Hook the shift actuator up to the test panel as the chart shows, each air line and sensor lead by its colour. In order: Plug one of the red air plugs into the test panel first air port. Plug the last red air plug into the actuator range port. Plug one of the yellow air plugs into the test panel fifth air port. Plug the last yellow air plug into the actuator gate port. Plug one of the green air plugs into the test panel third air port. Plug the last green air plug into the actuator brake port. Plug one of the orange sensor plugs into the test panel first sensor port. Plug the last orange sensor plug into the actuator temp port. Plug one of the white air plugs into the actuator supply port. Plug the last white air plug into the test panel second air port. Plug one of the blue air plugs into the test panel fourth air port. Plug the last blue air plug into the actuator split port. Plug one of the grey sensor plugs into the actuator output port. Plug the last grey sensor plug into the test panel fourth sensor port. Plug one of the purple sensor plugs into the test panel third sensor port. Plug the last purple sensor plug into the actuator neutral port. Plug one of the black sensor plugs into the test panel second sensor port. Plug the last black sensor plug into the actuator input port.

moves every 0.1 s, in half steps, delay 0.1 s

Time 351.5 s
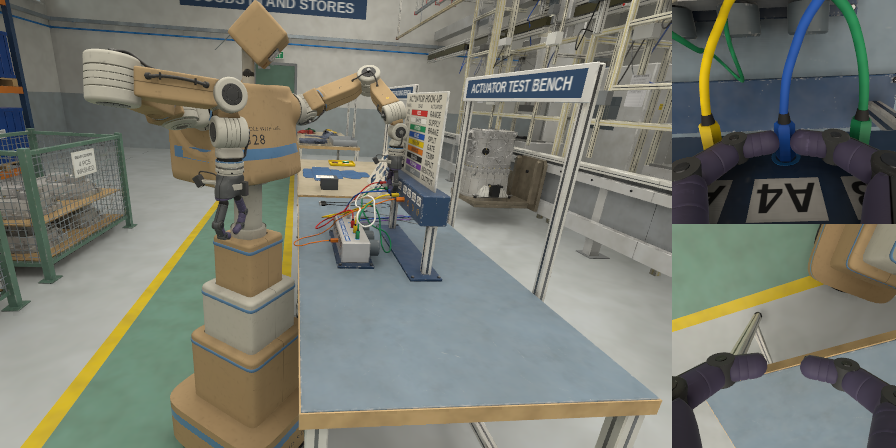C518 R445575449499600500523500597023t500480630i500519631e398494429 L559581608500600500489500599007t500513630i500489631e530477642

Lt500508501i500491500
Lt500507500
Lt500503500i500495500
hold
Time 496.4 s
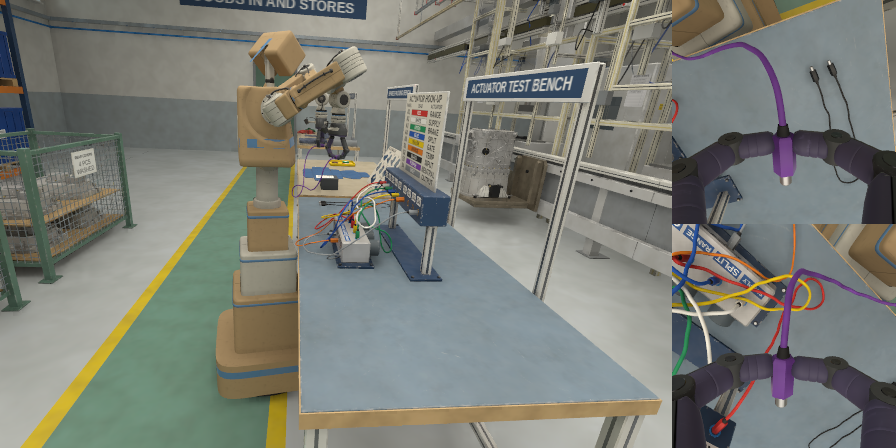C518 R503555632500600500429500570009t500486630i500512629e509469581 L481555721499600501517499599009t500513629i500487630e460467767

hold
hold
R497498500
B500498499
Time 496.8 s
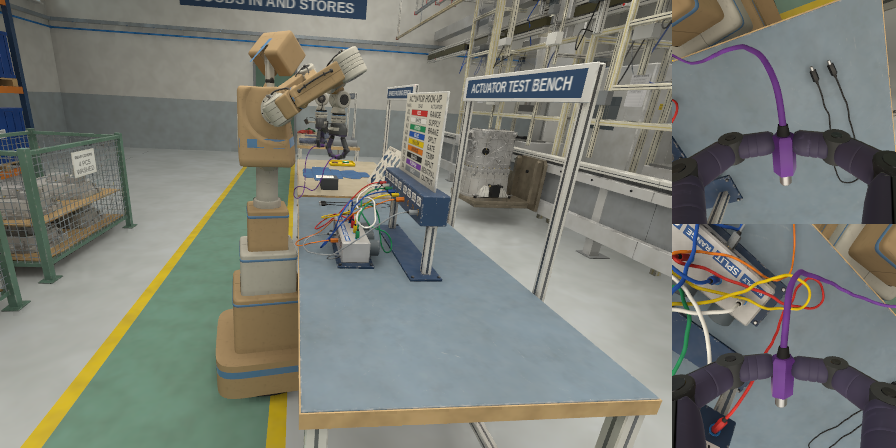C518 R503555632500600500429500570009t500486630i500512629e509469581 L481555721499600501517499599009t500513629i500487630e460467767

B499490496
B498479491
B497468486
Lt500486490i500520489 B495457481
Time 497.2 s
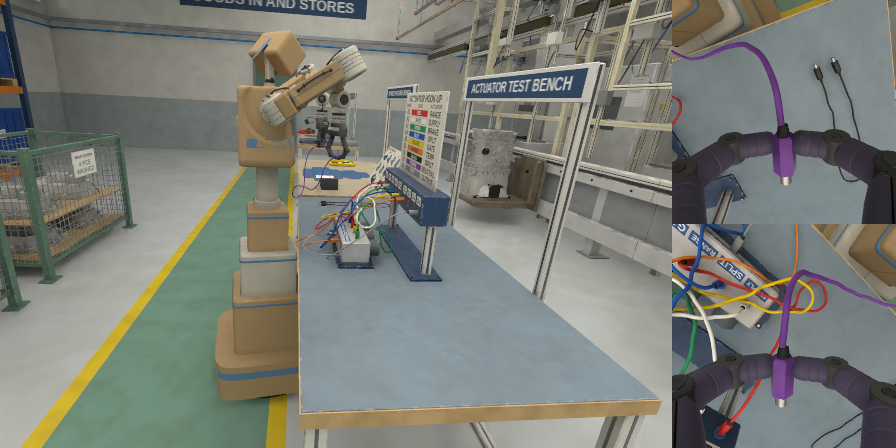C518 R503555626500600499430501572009t500486630i500512629e508469570 L483555715500600500519500598009t500513629i500487630e464467758

B494450478
B494444475
B494439473
Rt500516487 B493437472
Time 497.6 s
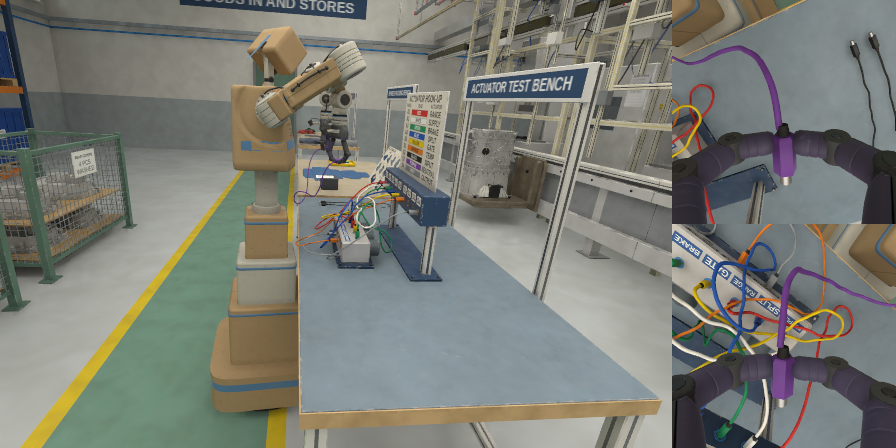C518 R504555602500600500435500576009t500486630i500512629e506469550 L489555692500600501524499597009t500513629i500487630e471467740

B493438473
B493442475
B494448477
B495456480
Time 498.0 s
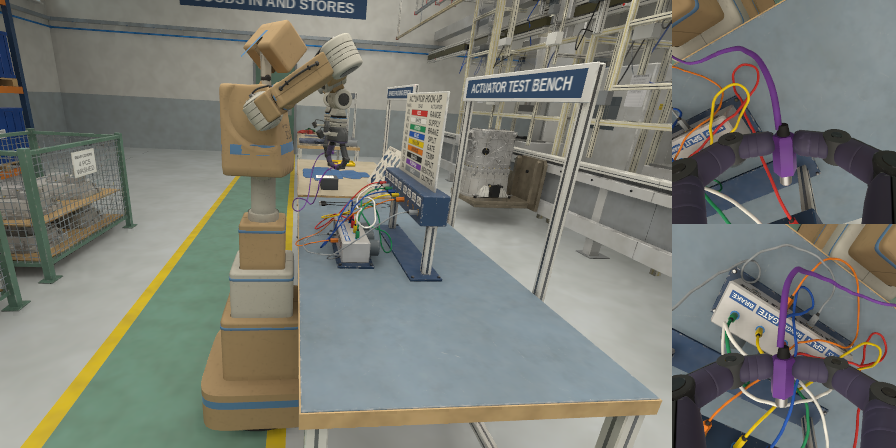C518 R502555566500600500441500581009t500486630i500512629e499469512 L495555657500600501533499594009t500513629i500487630e482467704

B496464484
B498475489
B499487495
B500492497
